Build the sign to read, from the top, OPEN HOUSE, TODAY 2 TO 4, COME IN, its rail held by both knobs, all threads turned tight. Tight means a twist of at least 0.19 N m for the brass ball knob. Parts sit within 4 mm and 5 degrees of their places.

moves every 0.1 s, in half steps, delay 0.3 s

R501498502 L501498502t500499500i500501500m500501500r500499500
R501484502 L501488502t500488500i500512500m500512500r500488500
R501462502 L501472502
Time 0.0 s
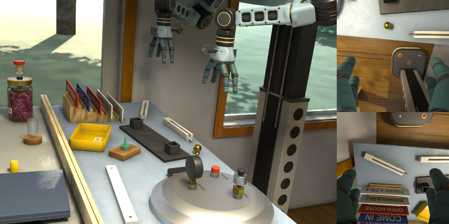C518 R503574683500600500544500410112t519434631i519566631m481566631r481434631e546534745 L553578594500600500455500590112t519566631i519434631m481434631r481566631e622506565

R503440501e472482504 L503444501t500489500i500511500m500511500r500489500
R503428501e459474509 L503416501t500489500i500511500m500511500r500489500
R502438503e462474510 L503406501t500489500i500511500m500511500r500489500
R502462503e475484505 L501416502t500489500i500511500m500511500r500489500
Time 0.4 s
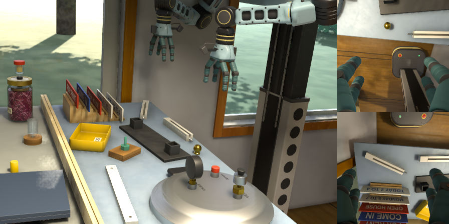C518 R503571683500600500544500410112t519434631i519566631m481566631r481434631e545534745 L553576594500600500455500590095t519555631i519444631m481444631r481556631e622505564

R501500502500500500500 L501502502500500500500t500489500i500511500m500511500r500489500
Lt500489500i500511500m500511500r500489500
Lt500489500i500511500m500511500r500489500
Lt500494500i500511500m500511500r500489500
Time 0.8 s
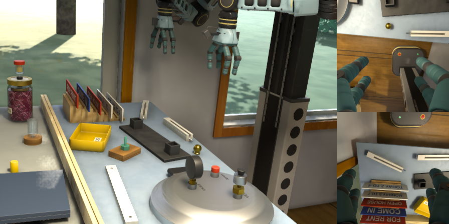C518 R503565682500600500544500410112t519434631i519566631m481566631r481434631e541531746 L553563593499600500455500590071t519543631i519455631m481455631r481545631e623501562

Lt500495500i500505500m500505500r500495500
Lt500496500i500505500m500505500r500495500
Lt500494498i500508498m500508498r500492498
Lt500498499i500502499m500502499r500498499 B503503502
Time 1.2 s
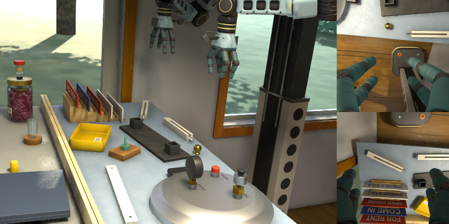C518 R503565682500600500544500410112t519434631i519566631m481566631r481434631e541531745 L553567593500600500456500590048t519532631i519468632m481468632r481532632e623502563

Li500501500m500501500r500499500 B510511509
Lt500502501 B520522518
B530532526
B536539531
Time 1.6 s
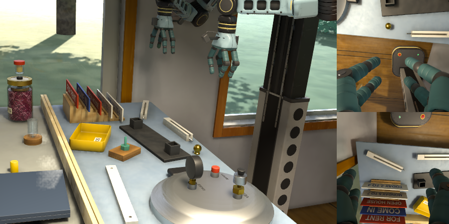C518 R503565682500600500545500411112t519434631i519566631m481566631r481434631e541531745 L553567593500600500455500589038t519527630i519473631m481473631r481527631e623502562

B539543534
B539544535
B537541533
B531534528
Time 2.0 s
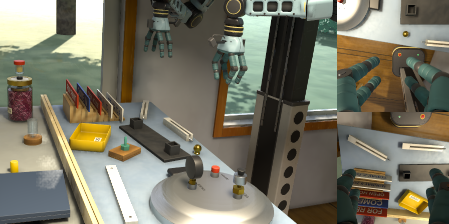C518 R498565653500600500552500414112t519434631i519566631m481566631r481434631e532531722 L556568568500600500448500585041t519529631i519472631m481472631r481529631e627502547

B523525521
B514515512
hold
hold
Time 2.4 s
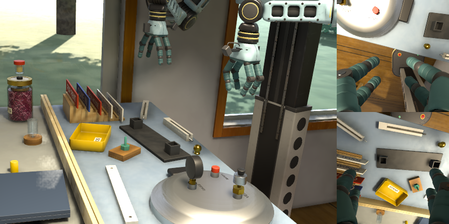C518 R496565619500600500560500420112t519434631i519566631m481566631r481434631e523531692 L561568540500600501440499580041t519529631i519471631m481471631r481528631e635502525

hold
hold
hold
hold
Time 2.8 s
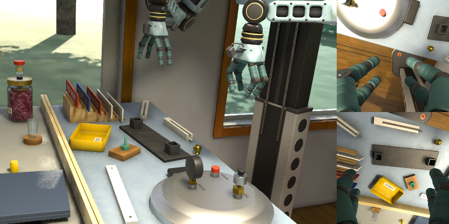C518 R496565616500600500561500420112t519434631i519566631m481566631r481434631e522531685 L562567538500600500439500579041t519529631i519471631m481471631r481528631e636502521

hold
R502498503 L502498503
hold
hold
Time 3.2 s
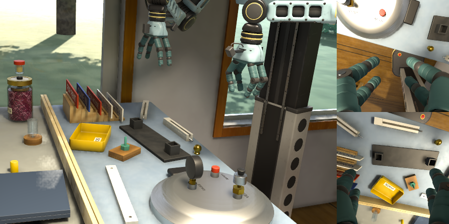C518 R496565615500600500561500420112t519434631i519566631m481566631r481434631e522531685 L562568537500600500439500579041t519529631i519472631m481472631r481528631e636502521

hold
hold
hold
hold
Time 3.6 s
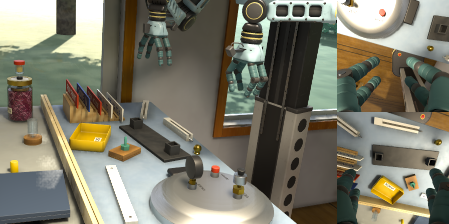C518 R496565616500600500561500420112t519434631i519566631m481566631r481434631e522531685 L562567538500600500439500579041t519529631i519472631m481472631r481528631e636502521

R502502503 L502502503
R502512503e499512498 L502512503e498514501
R502524503e499526498 L502524503e498526501
R501538502e498542497 L501538502e497542499
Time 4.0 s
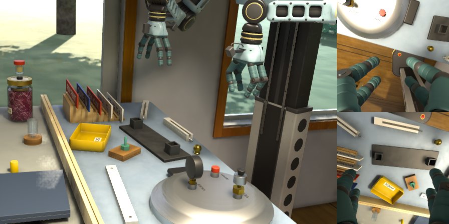C518 R496565615500600500561500420112t519434631i519566631m481566631r481434631e522531685 L562567538500600500439500579041t519529631i519472631m481472631r481528631e636502521

R501550502e499552498 L500550500e497552499
R500562500e500558500 L500562500e498560501
R501568502e502558499 L501568502e498562501
R501564502e502558499 L502564503e498560501
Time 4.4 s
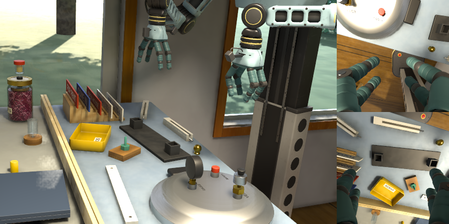C518 R496569616500600500561500420112t519434631i519566631m481566631r481434631e522534685 L562572538500600500439500579041t519529631i519472631m481472631r481528631e636505521

R502560503e500556500 L504558502e498558501
R501556502e499556498 L503556501e498558501
R501558502e499556498 L501556502e498558501
R501554502e499556498 L501554502e498556501
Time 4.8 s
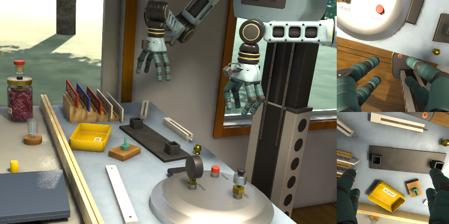C518 R496579616500600500561500420112t519434631i519566631m481566631r481434631e522544685 L562582538500600500439500579041t519529631i519472631m481472631r481528631e636515521

R503556501e499556498 L501556502e498556501
R503556501e499556498 L501556502e498556501
R501554502e499556498 L501554502e498556501
R501554502e499556498 L501554502e498556501
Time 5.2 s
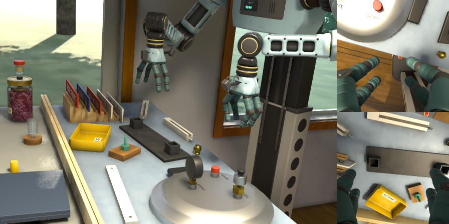C518 R496588616500600500561500420112t519434631i519566631m481566631r481434631e522553685 L562590538500600500439500579041t519529631i519472631m481472631r481528631e636524521

R501554502e499556498 L501554502e498556501
R501554502e499556498 L501554502e498556501
R501554502e499556498 L501552502e498556501
R501554502e499556498 L501552502e498556501
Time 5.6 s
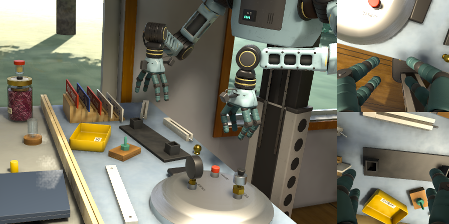C518 R496598616500600500561500420112t519434631i519566631m481566631r481434631e522562685 L562600538500600500439500579041t519529631i519472631m481472631r481528631e636533521

R501554502e499556498 L501554502e498556501
R501552502e499556498 L501554502e500556500
R501552502e499556498 L501554502e500556500
R501548502e496554498 L501548502e499554498
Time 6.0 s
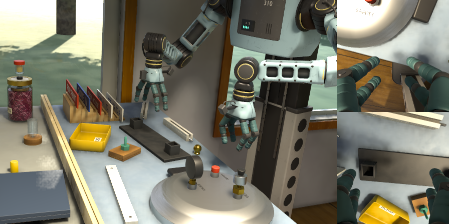C518 R496606616500600500561500420112t519434631i519566631m481566631r481434631e522570685 L562609538500600500439500579041t519529631i519472631m481472631r481528631e636542521

R501538502e496550498 L503538501e499548498
R501526502e496534498 L503524501e499534498
hold
L501504502
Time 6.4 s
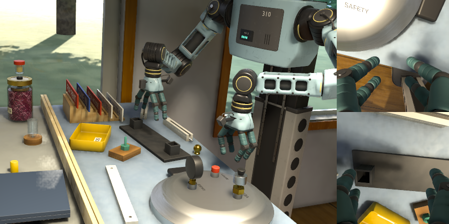C518 R496615616500600500561500420112t519434631i519566631m481566631r481434631e522579685 L562618538500600500439500579041t519529631i519472631m481472631r481528631e636551521

hold
hold
R492494507500498500500 L498500508500496500500
R483486514500496500500e479484512 L493500516502492499500
R462472526500490500500e459464528 L482498529502484496500
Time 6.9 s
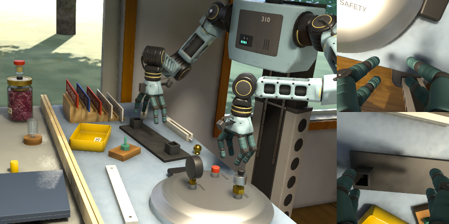C518 R496617616500600500561500420112t519434631i519566631m481566631r481434631e521584685 L562620538500600500439500579041t519529631i519472631m481472631r481528631e636555521

R442460540500484500500e440444541 L472498544506476494500
R420448553500478500500e429422552 L460496560507468492500
R404438562500476500500e425404559 L454496572508462491500
R396432568500474500500e431396557 L453496580509458492500
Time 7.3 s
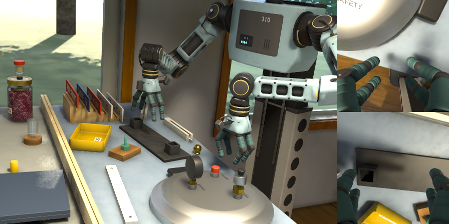C518 R492614618500600500563500422112t519434631i519566631m481566631r481434631e519582686 L561620540501600501435500576041t519529631i519472631m481472631r481528631e635556521

R393426570500474500500e447406549 L453496582509456492500
R393426570500474500500 L455496583512454493500
R395426569500474500500 L458496584512454493500
R395426569500474500500 L461498585513454495500
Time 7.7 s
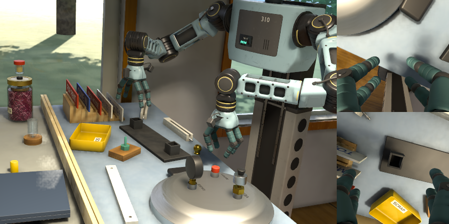C518 R477605627500600500573500432112t519434631i519566631m481566631r481434631e507568695 L553619551505600507421500561041t519529631i519472631m481472631r481528631e625561524

R395426569500474500500 L463498585513454495500
R395426569500472500500 L466498586513456495500
R395428567499472503500 L468496585514456497500
R395428567499472503500 L469496587513456499500
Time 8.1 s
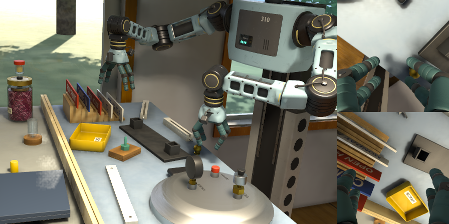C518 R459593638500600500582500443112t519434631i519566631m481566631r481434631e502557700 L546619565506599514408500539041t519529631i519472631m481472631r481528631e615565529

R398428567501474502500 L472496588513454499500
R405432563501476502500 L474498588513454499500
R414440556501478502500 L477498589516454500500
R436454541502482503500 L479500588514454501500
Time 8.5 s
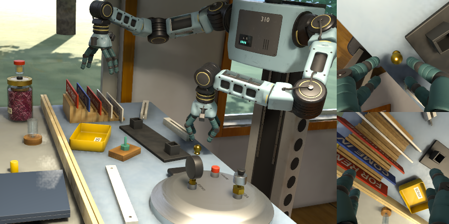C518 R442582649501600499590499457112t519434631i519566631m481566631r481434631e498549698 L540619579503597523401500515041t519529631i519472631m481472631r481528631e609570534

R457468529502488503500 L482504589515454503500
R478480515 L484508592515456503500
L486510593514456504500
L489512585514460504500
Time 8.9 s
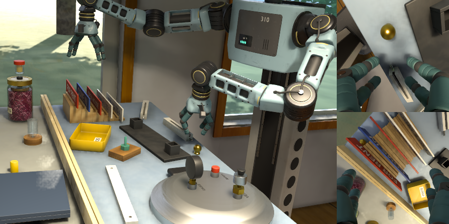C518 R428573657501600499595498468112t519434631i519566631m481566631r481434631e494541691 L535619593497595530401500489041t519529631i519472631m481472631r481528631e605574541

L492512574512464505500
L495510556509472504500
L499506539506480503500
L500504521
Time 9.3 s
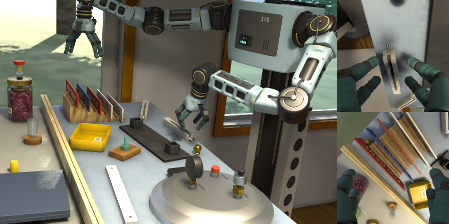C518 R426572659500600499595499469112t519434631i519566631m481566631r481434631e493538689 L532620608488593535406500466041t519529631i519472631m481472631r481528631e604579548

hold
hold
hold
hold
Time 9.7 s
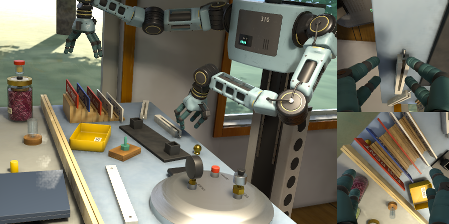C518 R426572659500600500595500469112t519434631i519566631m481566631r481434631e493538689 L531622614482591536410500456041t519529631i519472631m481472631r481528631e605582552

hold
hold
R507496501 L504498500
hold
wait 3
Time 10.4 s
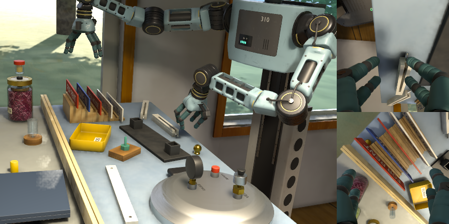C518 R426572658500600500595500469112t519434631i519566631m481566631r481434631e493538689 L531622614482591537410500456041t519529631i519472631m481472631r481528631e605582552

L498498504
L489498509
L472496520500502500500
L460496530
L449496536
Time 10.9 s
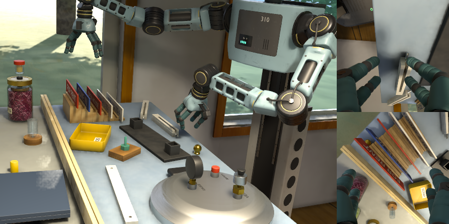C518 R426571659500600500595500469112t519434631i519566631m481566631r481434631e493538690 L531622614482591537410500456041t519529631i519472631m481472631r481528631e605582552

L446498538500502500500
L456498532
L468500525499502503500
L483498514499502503500
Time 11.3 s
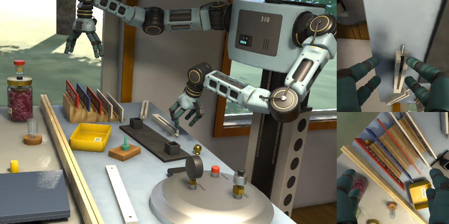C518 R426571659500600500595500469112t519434631i519566631m481566631r481434631e493538690 L526621618483591537410500457041t519529631i519472631m481472631r481528631e599581556

hold
hold
hold
hold
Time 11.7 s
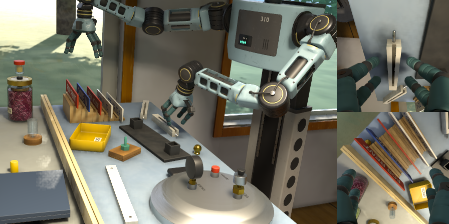C518 R426571659500600500595500469112t519434631i519566631m481566631r481434631e493538690 L519621623483591537409500458041t519529631i519472631m481472631r481528631e593579561

L503506498
L503512498
L503526498
L502538499
L502546499
